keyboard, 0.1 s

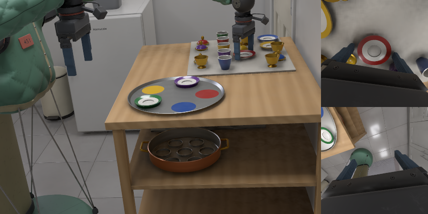R -243 352 1138, 0 100 0, -20 0 -98, 110. L 288 570 1787, 0 100 0, -58 0 -82, 110. Base. Camera 594, -4 40 92, 100 9 0

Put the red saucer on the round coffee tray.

L> f1 x40
